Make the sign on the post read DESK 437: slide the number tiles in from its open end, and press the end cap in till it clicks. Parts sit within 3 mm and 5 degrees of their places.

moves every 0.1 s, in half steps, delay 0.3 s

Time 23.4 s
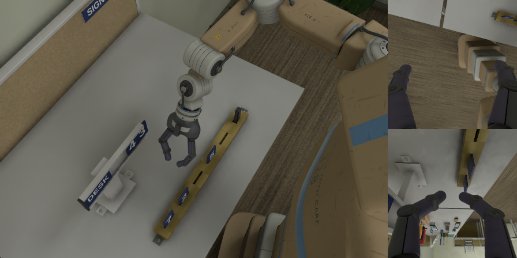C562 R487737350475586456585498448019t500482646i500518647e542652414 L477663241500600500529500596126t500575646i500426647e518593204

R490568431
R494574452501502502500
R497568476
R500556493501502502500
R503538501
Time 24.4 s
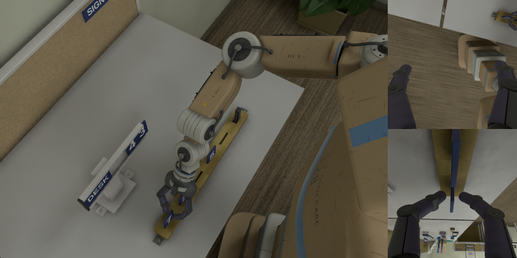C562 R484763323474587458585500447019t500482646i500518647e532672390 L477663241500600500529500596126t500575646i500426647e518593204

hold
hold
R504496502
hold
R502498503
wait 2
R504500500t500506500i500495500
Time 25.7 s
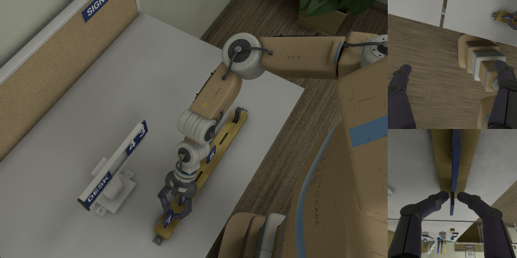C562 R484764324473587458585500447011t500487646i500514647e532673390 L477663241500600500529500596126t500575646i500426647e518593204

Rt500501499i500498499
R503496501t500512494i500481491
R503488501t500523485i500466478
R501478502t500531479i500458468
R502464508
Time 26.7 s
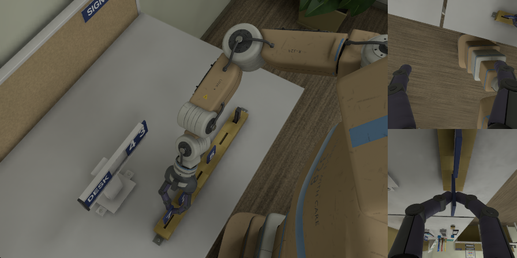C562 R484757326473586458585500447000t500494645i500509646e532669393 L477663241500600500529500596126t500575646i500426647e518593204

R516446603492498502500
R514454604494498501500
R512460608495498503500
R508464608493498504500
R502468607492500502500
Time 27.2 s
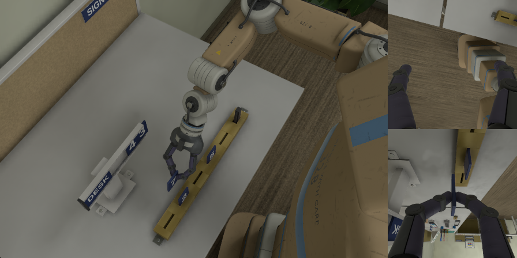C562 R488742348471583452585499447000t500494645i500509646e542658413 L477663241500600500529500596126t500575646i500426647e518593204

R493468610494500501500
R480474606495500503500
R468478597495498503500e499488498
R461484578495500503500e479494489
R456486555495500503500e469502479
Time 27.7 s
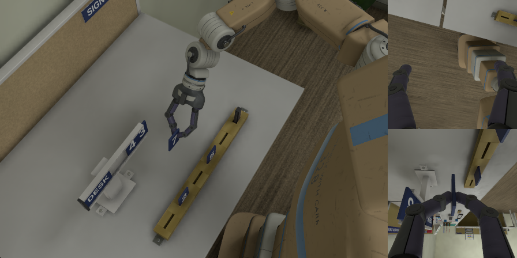C562 R488734375469579448585498448000t500494645i500509646e557653426 L477663242500600500529500596126t500575646i500426647e518593204

R462492530497500502500e462504476
R472496515498500501500
R486498504
R497498499
hold
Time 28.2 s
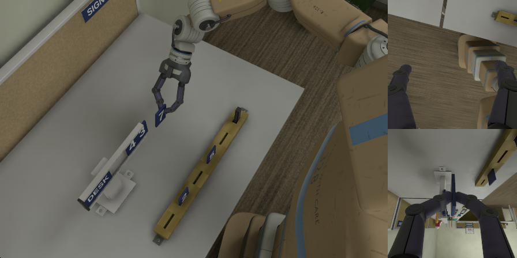C562 R477731391468576444586498448000t500494645i500509646e554652424 L477663242500600500529500596126t500575646i500426647e518593204

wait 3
R502496496
hold
R502496496
hold
hold
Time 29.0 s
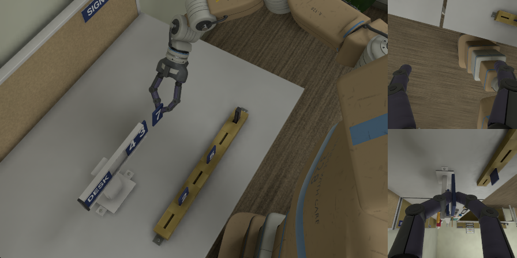C562 R476731391468576444585498448000t500494645i500509646e552652422 L477663242500600500529500596126t500575646i500426647e518593204

R502498499
R497498499500498500500
R492498498497496499500
R486498492
R484498486
R486496481
R489496478
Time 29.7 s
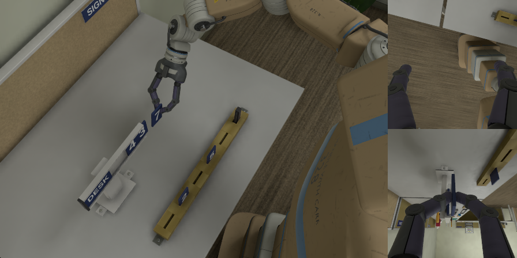C562 R475731391469576443586498449000t500494645i500509646e551652421 L477663242500600500529500596126t500575646i500426647e518593204

R492496479
R492496479
R491498485
R492500491
R494504499
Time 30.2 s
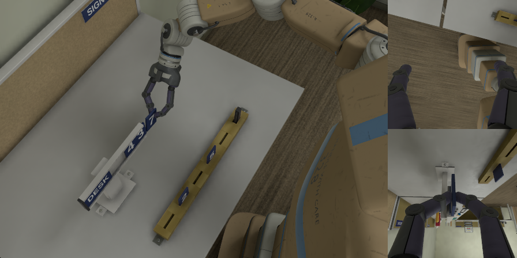C562 R471731387469576442586497450000t500494645i500509646e546653418 L477663241500600500529500596126t500575646i500426647e518593204

R499506498502500499500
R500504496507500496500
R496496490514500492500
R493488485519500488500
R493486481517500490500
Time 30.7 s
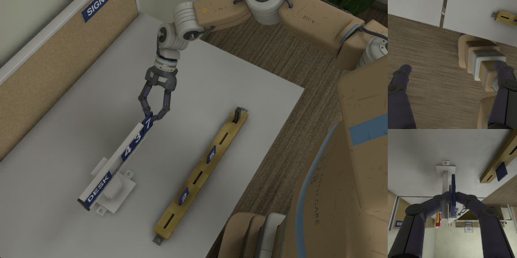C562 R469732385469576442586497450000t500494645i500509646e544654416 L477663241500600500529500596126t500575646i500426647e518593204

R490488476514500492500
R488492472509500495500
R489494474
R496496482
R499498491
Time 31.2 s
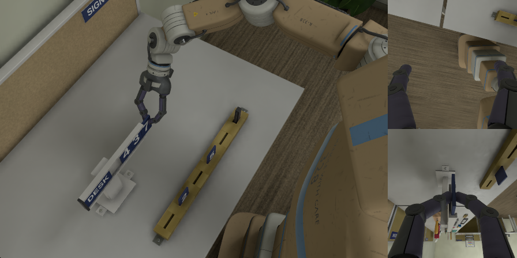C562 R466731381476585453586496449000t500494645i500509646e537649407 L477663241500600500529500596126t500575646i500426647e518593204

hold
hold
hold
hold
R504496500
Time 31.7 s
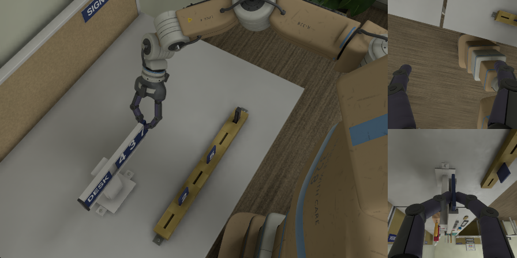C562 R465731378477586454586496449000t500494645i500509646e536649406 L477663241500600500529500596126t500575646i500426647e518593203

hold
R506496501
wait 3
R502498496t500515492i500476487
R501498494t500501500i500499500
Rt500498500i500502500
R504496500t500496500i500504500
R509496506t500488500i500510500
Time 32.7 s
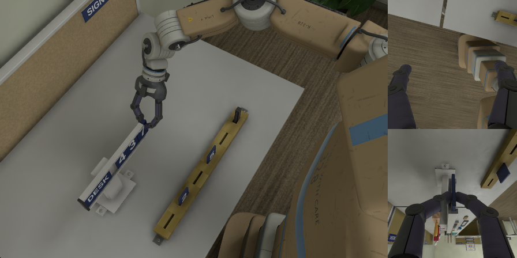C562 R465731378477586454586496449000t500494645i500509646e536649406 L477663241500600500529500596126t500575646i500426647e518593203

R514496515t500484500i500513500
R528498527t500488500i500509500
R544498541t500495500i500504500
R565498552501502502500
R581500556
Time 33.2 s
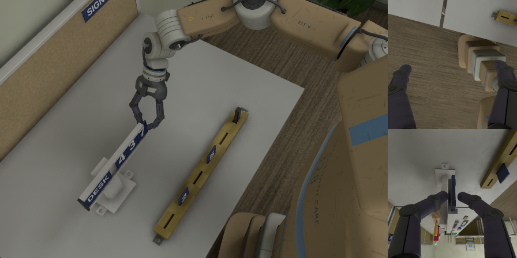C562 R466731379477586454586496449019t500483646i500518646e537649407 L477663241500600500529500596126t500575646i500426647e518593203

R597502555
R604506551502500499500
R610510545502500499500
R608512539
R611516535500500500500
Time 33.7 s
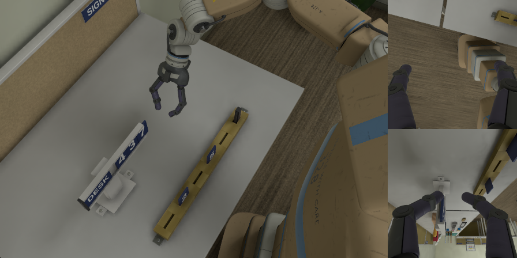C562 R482731391475586455586498448028t500477646i500522646e552646423 L477663241500600500529500596126t500575646i500426647e518593203

R608520530
R609528525502500499500
R607538521502502499500
R602552517
R592564512
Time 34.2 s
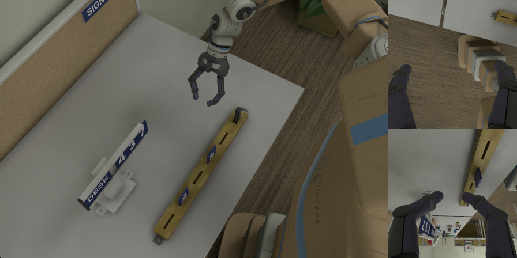C562 R510736402474586456585499448028t500478646i500522646e577647435 L477663242500600500529500596126t500575646i500426647e518593204

R568576508501500502500
R549584503
R526576500503500501500
R511560498e481534495
R503540498
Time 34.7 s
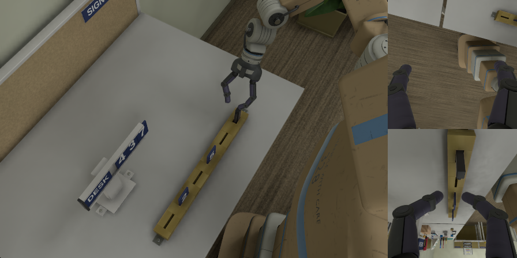C562 R533750406474586457585499447028t500478646i500522646e595653437 L477663242500600500529500596126t500575646i500426647e517593204

R503524498
R501506497
hold
hold
hold
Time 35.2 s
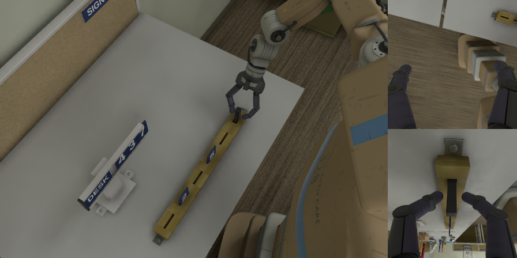C562 R536765407474587457585500447028t500478646i500522646e591660436 L477663242500600500529500596126t500575646i500426647e518593204

R502498499500502500500
R499496498
hold
hold
R501498497
hold
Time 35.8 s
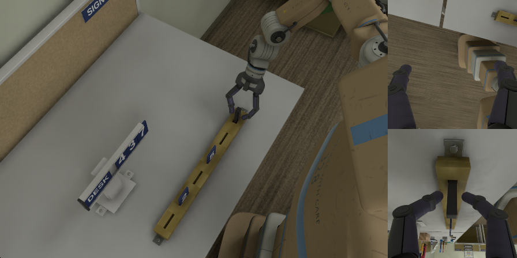C562 R536765407473587458584500446028t500478646i500522646e591660436 L477663242500600500529500596126t500575646i500426647e518593204

Rt500504500i500496500
R501500497
R501502497t500504500i500496500
Rt500504500i500496500
Rt500504500i500496500
Rt500504500i500496500
Rt500504500i500496500
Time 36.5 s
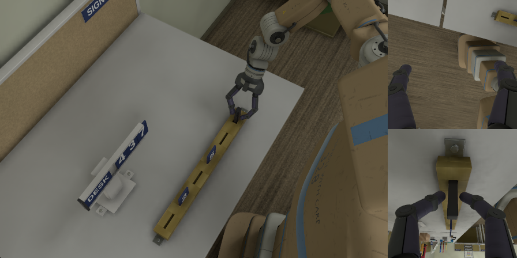C562 R536766406473587458584500446020t500482646i500519646e591661436 L477663242500600500529500596126t500575646i500426647e518593204

Rt500504500i500496500
Rt500501500i500499500
Rt500511495i500482492
R502496499t500522488i500466480
R502490499t500530482i500457470
R501478497i500459471
R498464497t500529482i500459471
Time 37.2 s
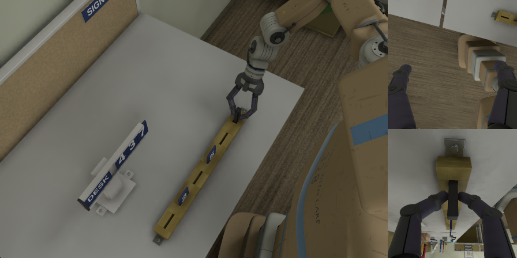C562 R536766406473587458584500446011t500487646i500514647e591661436 L477663242500600500529500596126t500575646i500426647e518593204

R490452495
R472442489497498502500
R453436484495498503500
R433436478494498501500
R423442474494498501500
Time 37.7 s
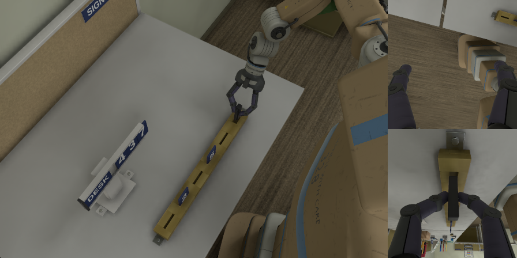C562 R535760406473587458584500446008t500489645i500513646e593658437 L477663242500600500529500596126t500575646i500426647e518593204

R415448472492498502500
R412452472492498502500
R408458469492498502500
R408462469495500503500
R407466468495500503500
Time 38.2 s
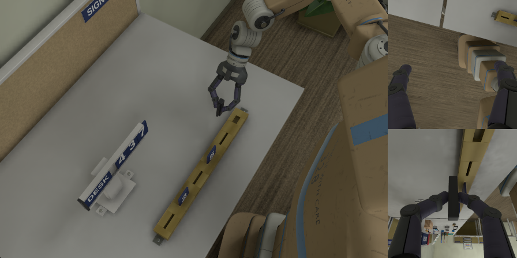C562 R516744400472583452585498448007t500489645i500513646e581655436 L477663242500600499529501596126t500575646i500426647e518593204

R405470467493500504500
R408476469493500504500
R408476469495500503500
R422482473495500503500
R437486478495498503500
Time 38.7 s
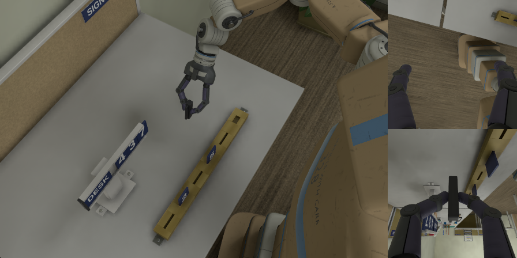C562 R491736393471579447586497449007t500489645i500513646e561655428 L477663242500600500529501596126t500575646i500426647e518593204

R457492484
R474494488499500503500
R489496493
hold
hold
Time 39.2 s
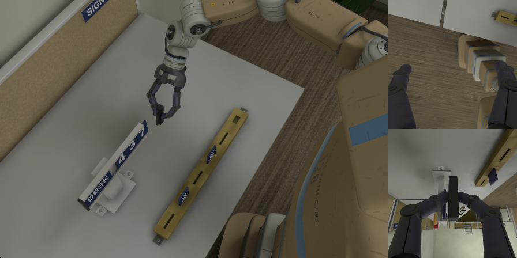C562 R475733387471577443587496450007t500489645i500513646e549655420 L477663241500600500529500596126t500575646i500426647e518593204

hold
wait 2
R504498500
hold
R504498500
hold
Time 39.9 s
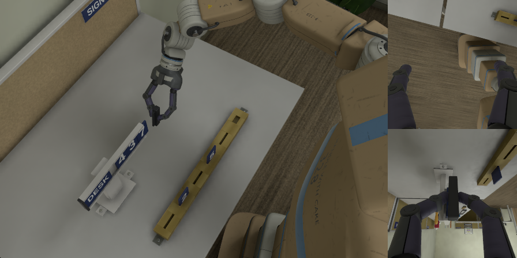C562 R473733387470577443586497450007t500489645i500513646e548656419 L477663241500600500529500596126t500575646i500426647e518593204

hold
R495496496500502500500
R489496493500504500500
R484496486
R487498482
R486496478501500502500
R489496478
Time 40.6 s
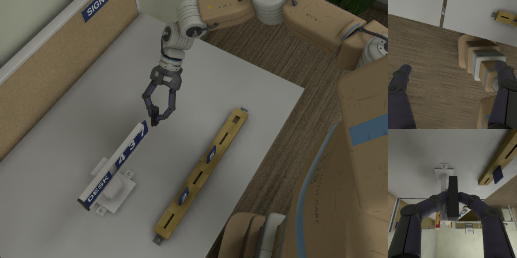C562 R472733386469576444586497449007t500489645i500513646e547656418 L477663242500600500529500596126t500575646i500426647e518593204

R489496478
R491498482
R493498488
R494500494
R496506498502500499500
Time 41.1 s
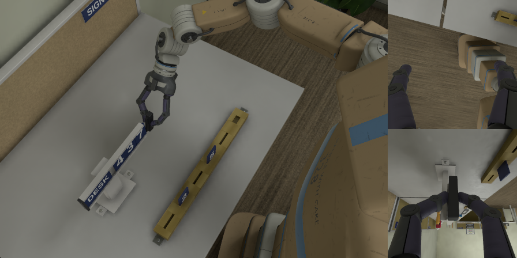C562 R468733381468577444586498448007t500489645i500513646e544657415 L477663241500600500529500596126t500575646i500426647e518593204

R499508498505500497500
R500502496510500494500
R498496492517500490500t500528484i500458471
R496492490519502488500
R498492489517502490500
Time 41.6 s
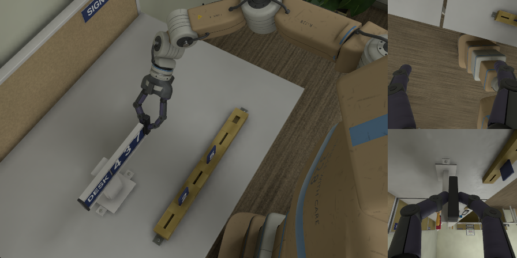C562 R466734380469578445586497449007t500489644i500513646e542657412 L477663241500600500529500596126t500575646i500426647e518593204

R500494493512500493500
hold
hold
hold
R501496494
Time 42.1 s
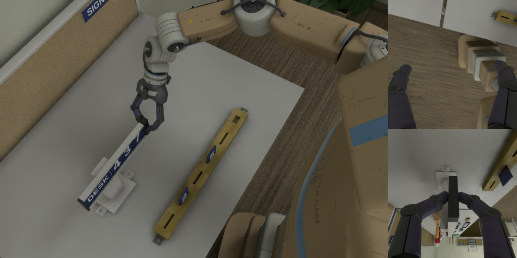C562 R465734378476586456585497448007t500489645i500513646e536653406 L477663241500600500529500596126t500575646i500426647e518593204

R498496489
R497496488
R495496484
R493496481
R491496477
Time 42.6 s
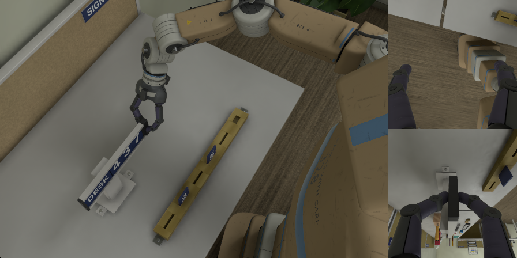C562 R465734378477587456585497448007t500489645i500513646e536652405 L477663242500600500529500596126t500575646i500426647e518593204

R490496476
R489496474
R489496474
R489496474498498504500
hold
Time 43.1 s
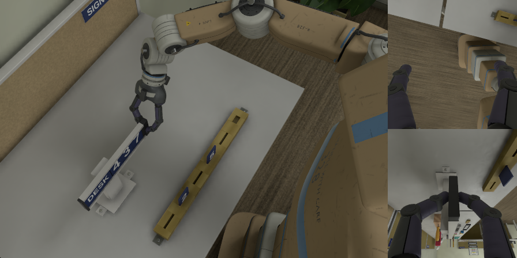C562 R465734378477587457585497447007t500489644i500513645e535652403 L477663242500600499529501596126t500575646i500426647e518593204

hold
R489496471
R488496472
R487496471
R486496469
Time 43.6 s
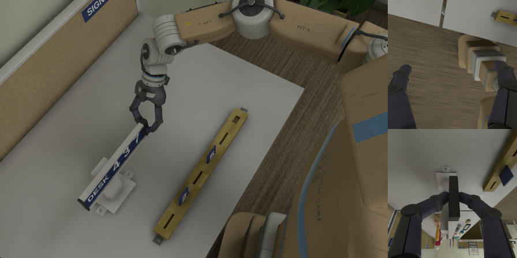C562 R465734377477587457585497447007t500489644i500513645e534653403 L477663242500600499529501596126t500575646i500426647e517593204

hold
hold
R492496479
R500496488
R504496495
R506496501
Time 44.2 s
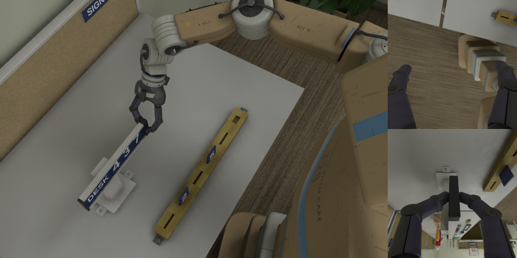C562 R464734377477587457585497447007t500490644i500514645e534653402 L477663242500600499529501596126t500575646i500426647e517593204

R506496501
R506498501
hold
Rt500528483
hold
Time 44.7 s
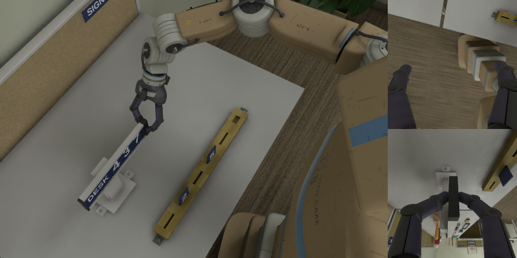C562 R465734378476587456585497448007t500489645i500513646e536653405 L477663241500600500528500596126t500575646i500426647e518593204

hold
Rt500515493i500476489
R504498500t500500501i500499500
Rt500498500i500502500
Rt500496500i500504500
R503498498t500489500i500510500
R504498500t500474500i500524500
R508496505t500472500i500526500
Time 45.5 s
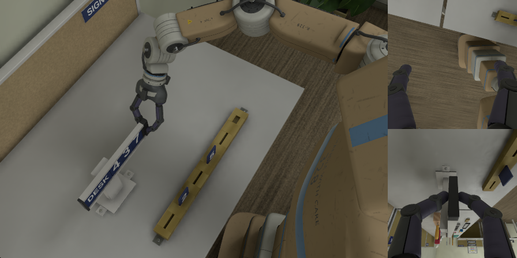C562 R465734378476586456585497448011t500487646i500515646e536653406 L477663241500600500529500596126t500575646i500426647e518593204

R515496512500502500500t500480500i500519500
R530492519500508500500
R545490524500514500500e542488554
R567482518500522500500
R583474505500530500500
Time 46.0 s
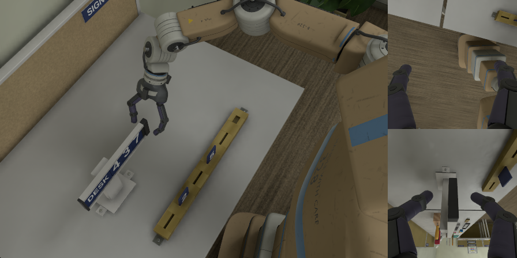C562 R466734379476587456585497447067t500457646i500541647e539652410 L477663241500600500529500596126t500575646i500426647e518593204

R591468491500534500500
R588466479499532498500
R579470472497532499500
R563476473498532501500
R547482478499534498500 L502498499
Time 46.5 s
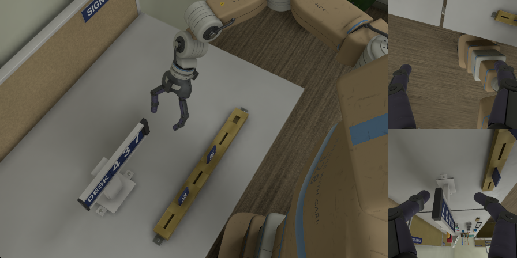C562 R482729382467587463572498431069t500456646i500542647e555650425 L477663242500600500529500596126t500575646i500426647e518593203

R532484483499532498500
R517492490499520498500
R509496495
R503498498500500500500
hold
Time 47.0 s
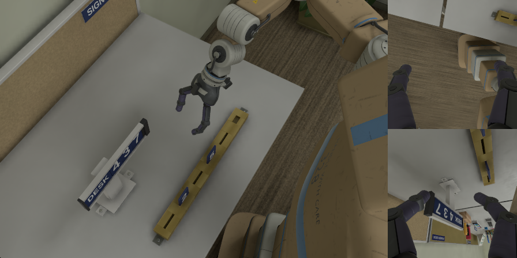C562 R497724377457586475546497411069t500456646i500542647e566649431 L477663242500600500529500596126t500575646i500426647e518593204

hold
hold
hold
hold
hold
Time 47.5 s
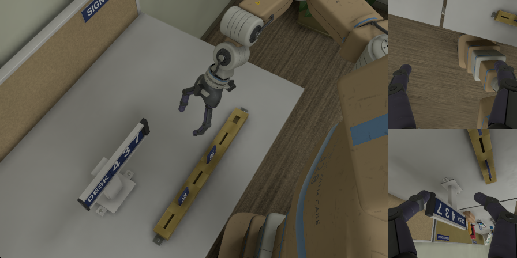C562 R497724377456586475545497411069t500456646i500542647e566649431 L477663242500600500529500596126t500575646i500426647e518593204

hold
hold
hold
hold
hold
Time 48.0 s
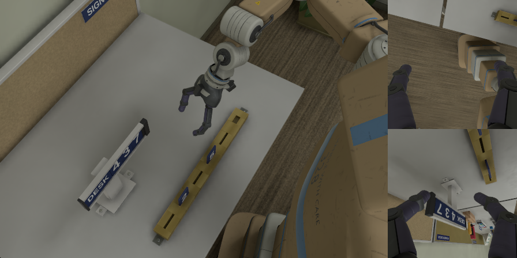C562 R497724377456586475545497411069t500456646i500542647e566649431 L477663242500600500529500596126t500575646i500426647e518593204

done
